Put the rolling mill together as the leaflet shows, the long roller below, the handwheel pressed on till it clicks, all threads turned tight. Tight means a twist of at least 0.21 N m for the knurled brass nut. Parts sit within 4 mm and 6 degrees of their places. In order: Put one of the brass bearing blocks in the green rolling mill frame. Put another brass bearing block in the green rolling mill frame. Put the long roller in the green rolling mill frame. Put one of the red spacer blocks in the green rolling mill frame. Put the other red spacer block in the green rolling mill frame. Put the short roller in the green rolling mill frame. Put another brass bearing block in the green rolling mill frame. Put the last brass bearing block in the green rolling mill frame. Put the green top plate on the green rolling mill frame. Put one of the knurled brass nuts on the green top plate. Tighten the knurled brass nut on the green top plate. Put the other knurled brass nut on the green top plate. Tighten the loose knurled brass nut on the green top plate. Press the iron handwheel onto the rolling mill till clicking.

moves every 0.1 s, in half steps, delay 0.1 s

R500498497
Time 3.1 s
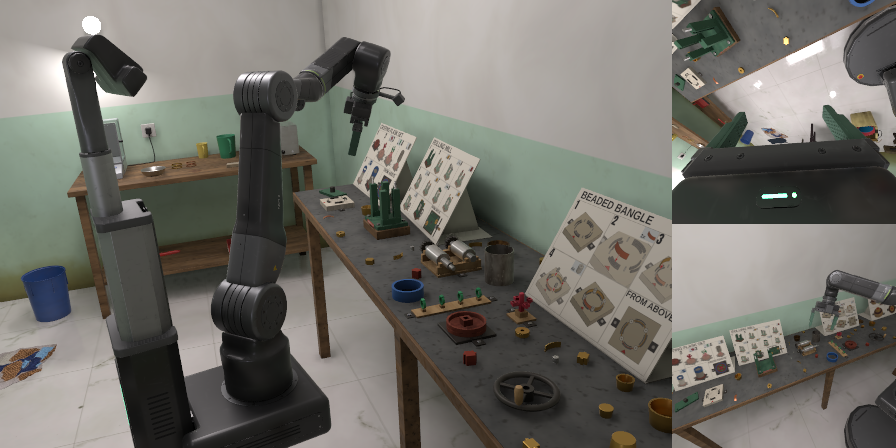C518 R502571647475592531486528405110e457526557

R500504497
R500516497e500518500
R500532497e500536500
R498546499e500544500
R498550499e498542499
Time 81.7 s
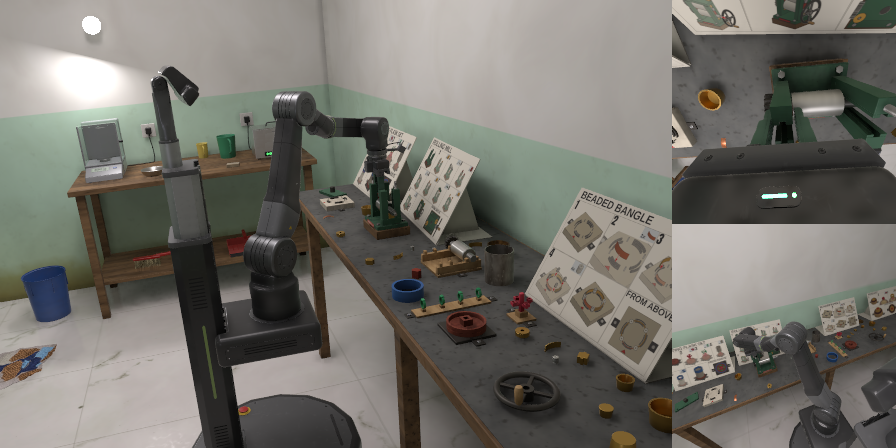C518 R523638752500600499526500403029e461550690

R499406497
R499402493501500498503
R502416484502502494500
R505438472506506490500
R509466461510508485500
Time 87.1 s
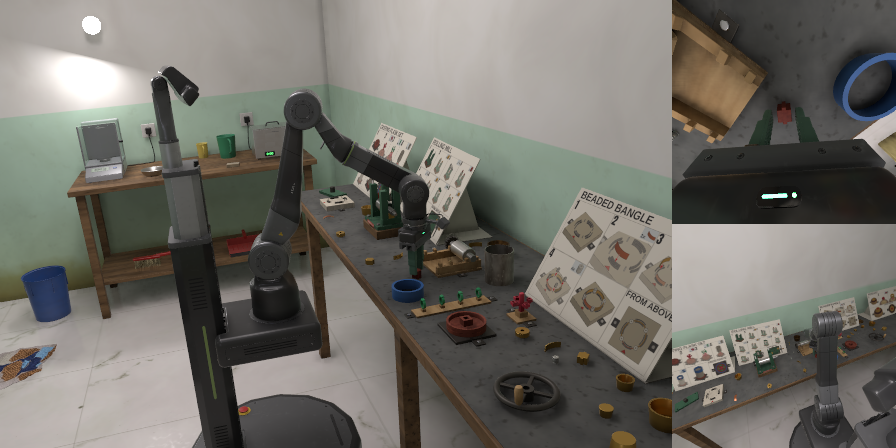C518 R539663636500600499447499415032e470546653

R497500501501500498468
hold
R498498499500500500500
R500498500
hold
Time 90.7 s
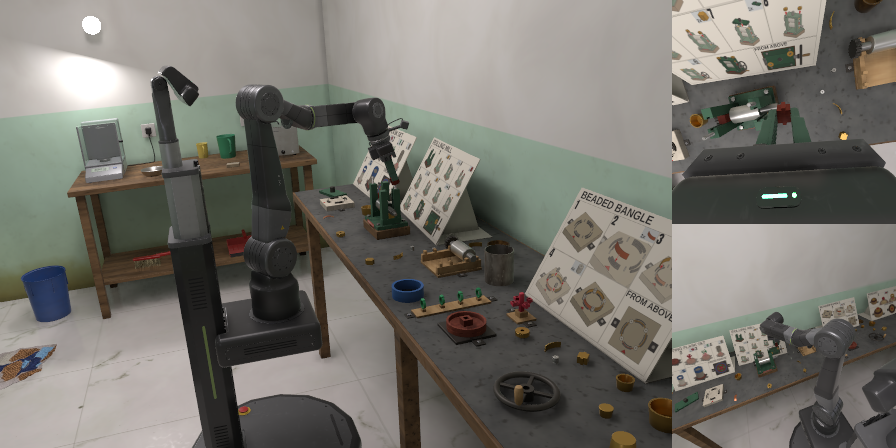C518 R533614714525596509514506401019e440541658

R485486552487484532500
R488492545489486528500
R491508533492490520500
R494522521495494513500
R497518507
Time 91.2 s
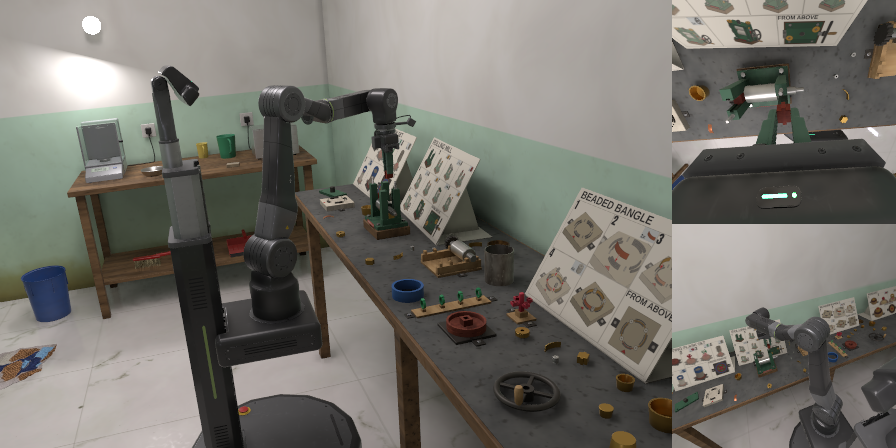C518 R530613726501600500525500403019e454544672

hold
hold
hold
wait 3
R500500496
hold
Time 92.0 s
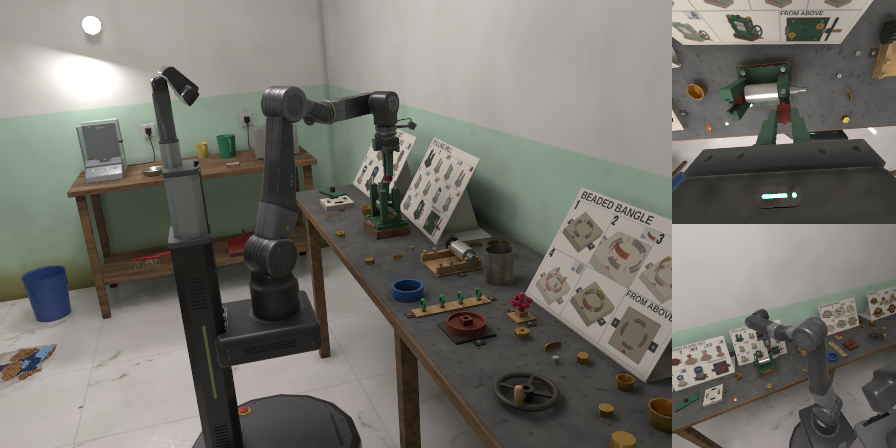C518 R530615727500600500526500403019e455544674

R499498497
hold
hold
R498520499
R498540499
R499538497
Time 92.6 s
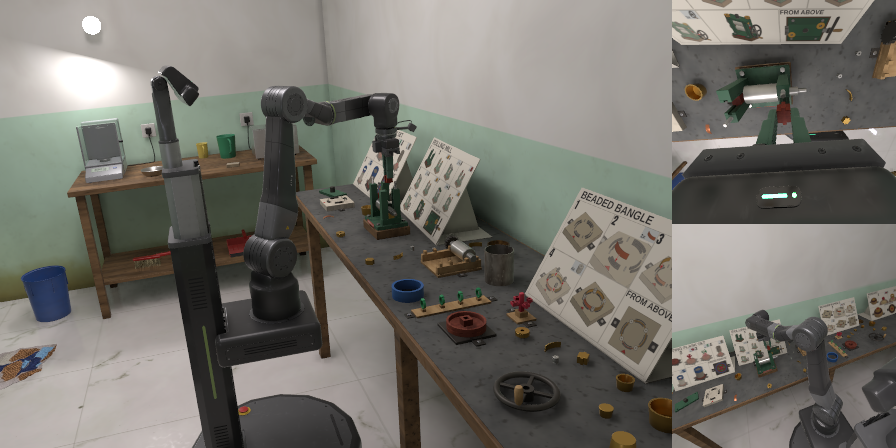C518 R530618727500600500526500403019e455544674

R499526497
R499520497
R498518499
R498518499
R498518499
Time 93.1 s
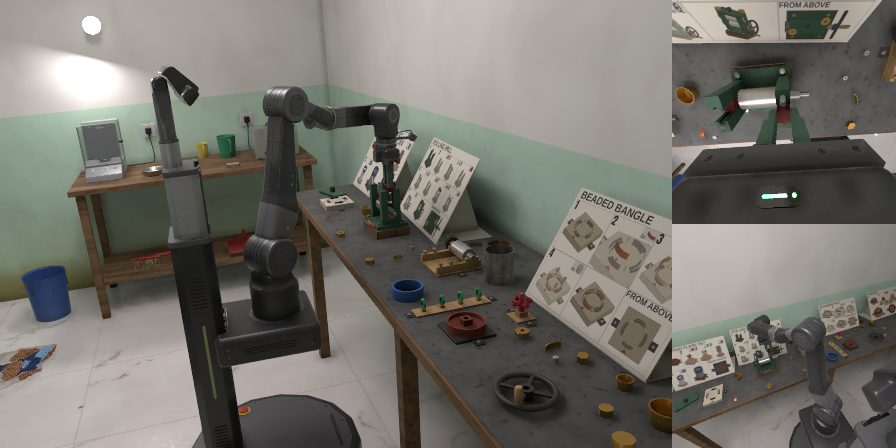C518 R530625727500600500526500403019e456545675

R499516497
R499516497
R499510497
hold
hold
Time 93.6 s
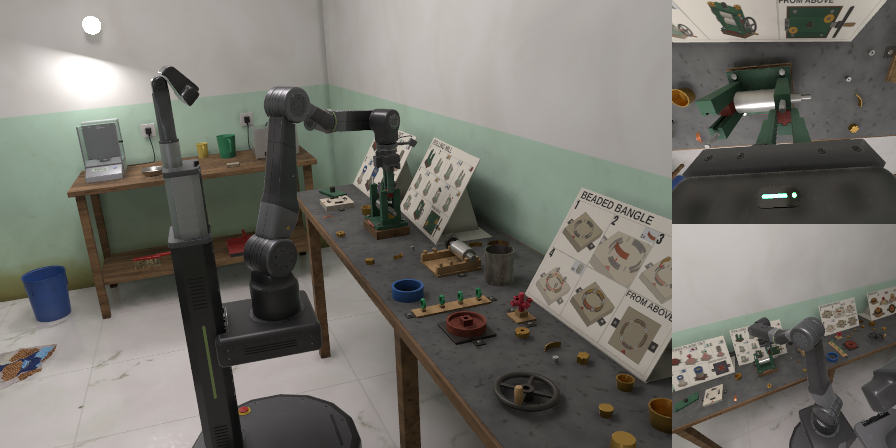C518 R530629727500600500526500403019e457545676

R498516499
R498534499
R498538499
R499530497
R499522497
R499514497
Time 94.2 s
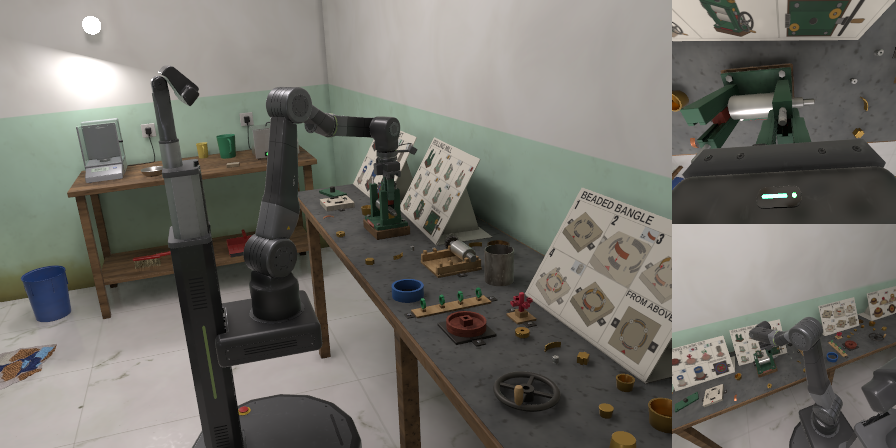C518 R530636727500600500526500403019e459546677

R498506499
hold
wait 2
R499500497500500500510
hold
hold
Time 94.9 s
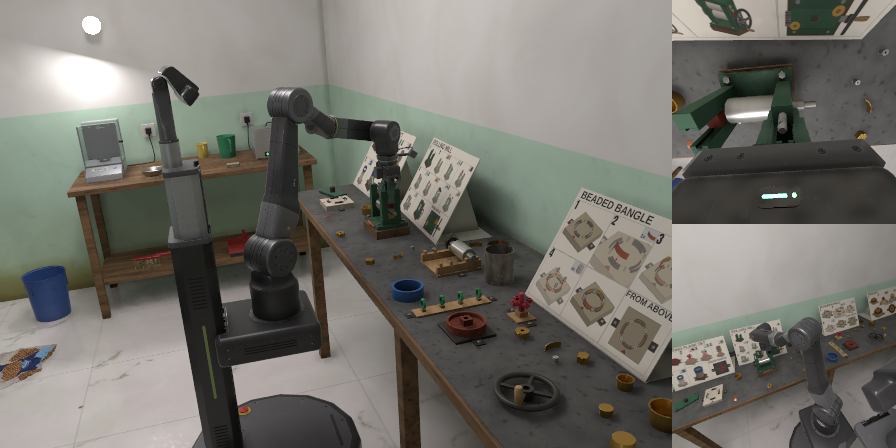C518 R530638727500600500526500403019e459546678

hold
hold
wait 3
R498464499
R500428500
R499404497
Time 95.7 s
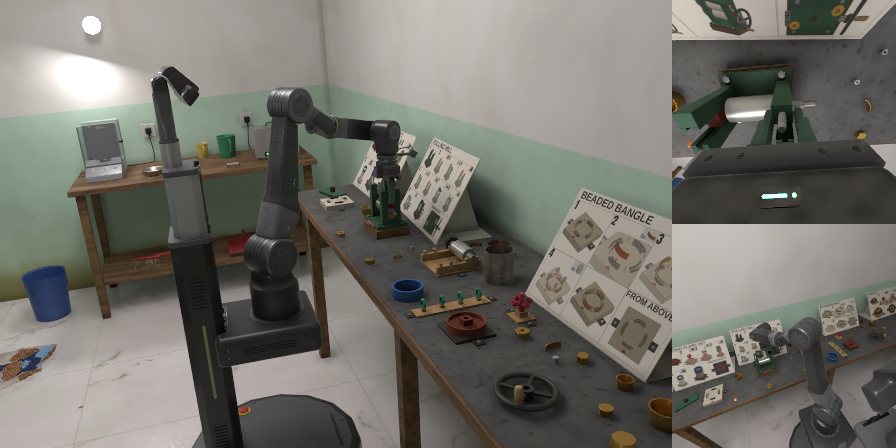C518 R530636727500600500526500403029e458546677

R500400494500500500535
R506416485502494494500
R512442475503486488500
R519468463504478484500
R525488454504472480500
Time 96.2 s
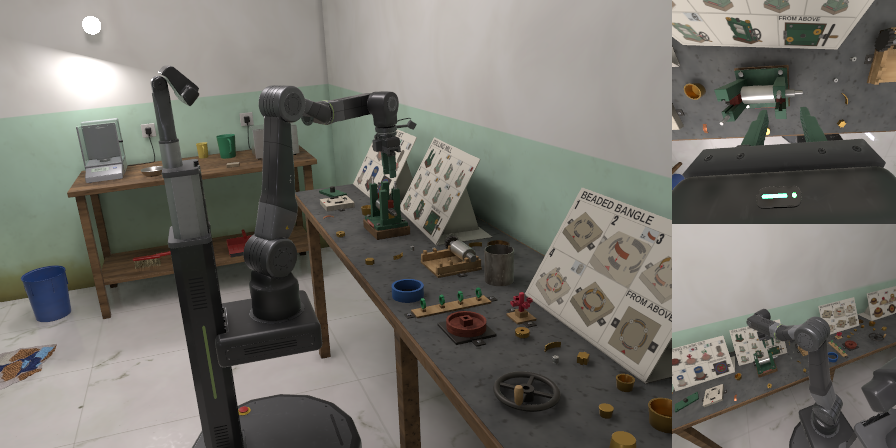C518 R532613723506600502532500405064e452543670

R528500447505470476500
R527502444504468474500
R527502444502468475500
R529502445500470474500
R529504445497470475500
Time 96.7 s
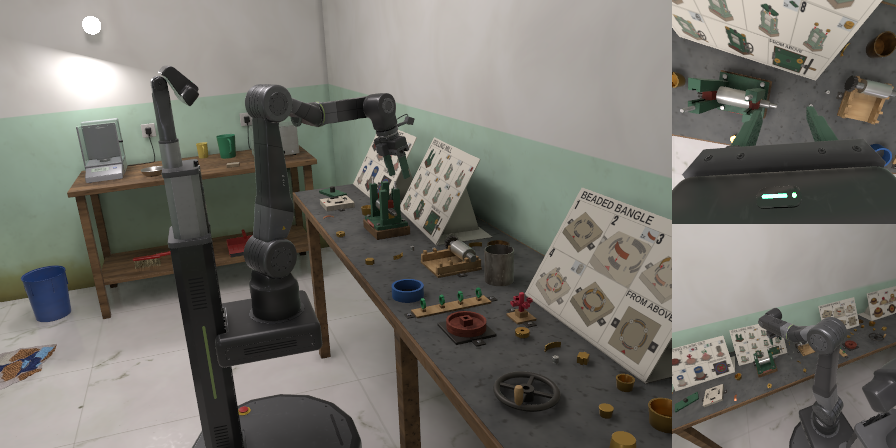C518 R539613711523597509555494417064e445541662

R528504442495470474500
R530506443493470475500
R528508442490470477500
R526510446489472478500
R522510451490476483500
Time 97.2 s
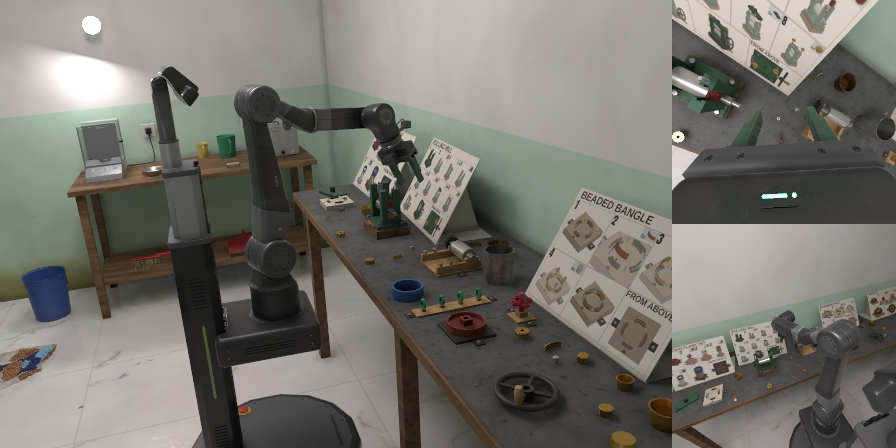C518 R546615696541590513573476436064e439541656

R519512458487480488500
R518514460487482490500
R521518453487478490500
R523526443483474489500
R526534435480470490500
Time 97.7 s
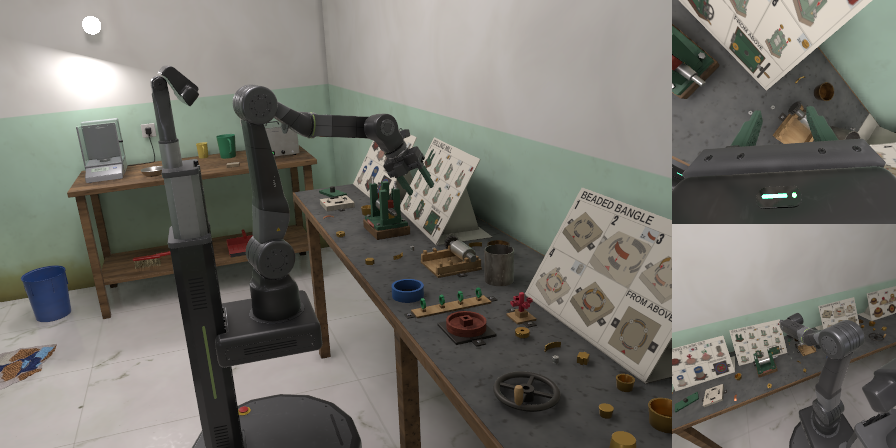C518 R553619682549586513582460459064e438541655

R530538432480468490500
R530538430480468490500
R530538432479468487500
R528538436480468490500
R525538439482470491500
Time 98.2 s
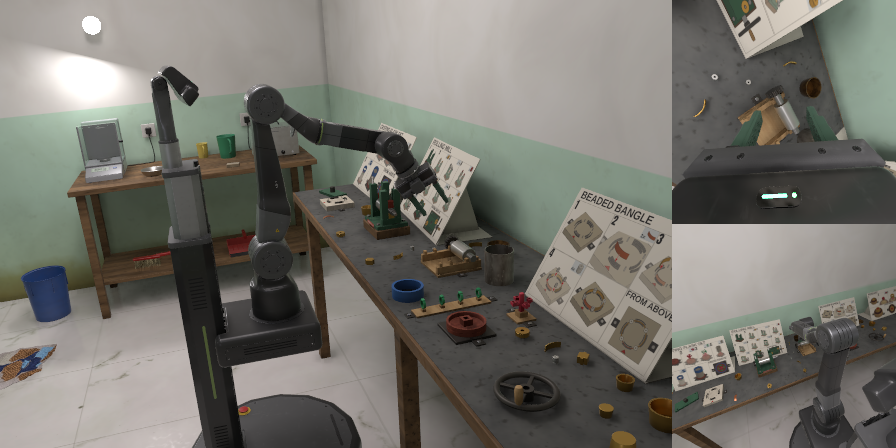C518 R561629664554583513584447492064e446541656

R520532450486476492500
R516528461488482493500
R521538465487484495500
R524552469489484496500
R525560480493488497500
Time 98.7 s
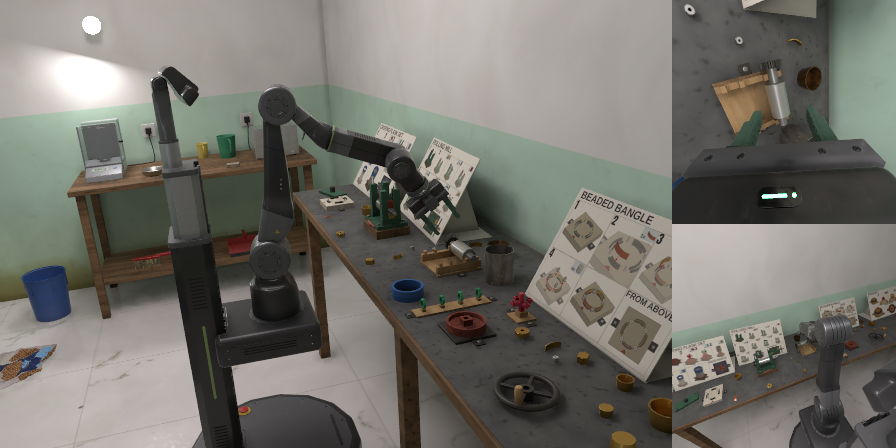C518 R567639652556582514580442516064e457543655

R522556494
R513536501
hold
hold
hold
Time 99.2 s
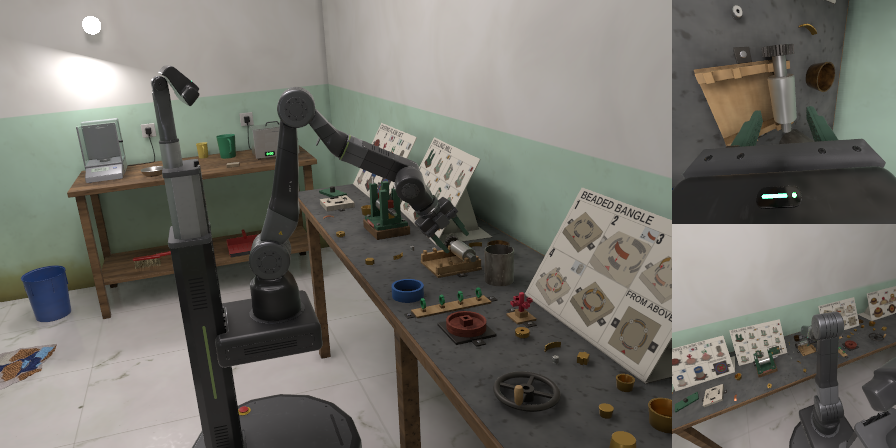C518 R571649650556581514579442520064e465545655

hold
hold
R497500501
hold
hold
R497498501
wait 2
R511516504501498498500
R522532509
R522532509
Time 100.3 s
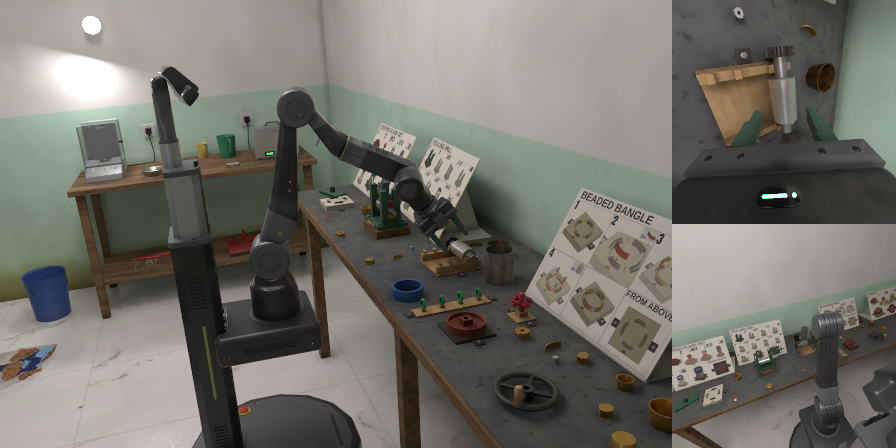C518 R571650651556581515579442520064e466545655

R514522508
R511514504498498499500
R509516504
R509516504500500500500
R509514504
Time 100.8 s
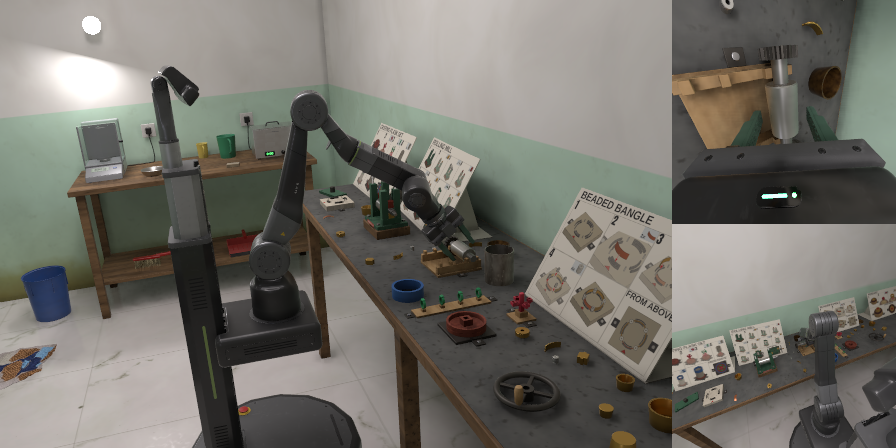C518 R576657653556581515578442522064e474548656

R506508502
hold
hold
R498498499500500500460
R498498499500500500460
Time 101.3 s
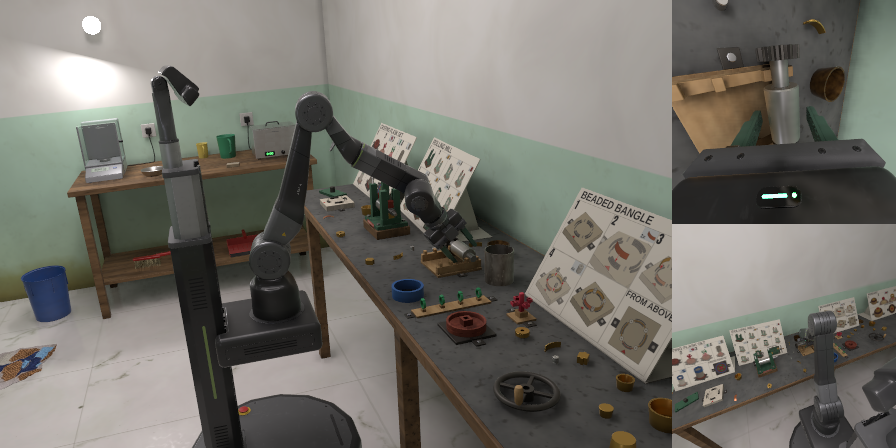C518 R577659653556581515578442521064e476549656

R498498499500500500460
R497498501500500500460
R497498501500500500490
R497498501500500500490
R497498501500500500490
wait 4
R497468501
R497434501
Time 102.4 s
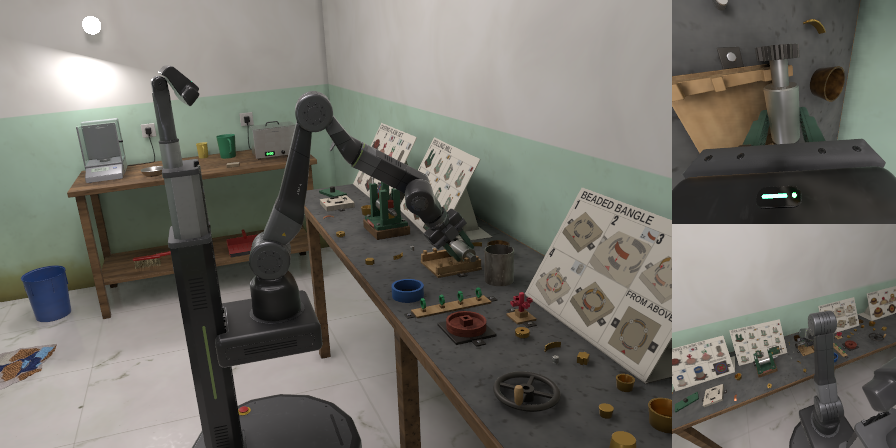C518 R577659653556582515579442521043e476549656

R497398507500500496500
R490386515
R483400526502500494500
R481422531502502494500
R479440537500502494500
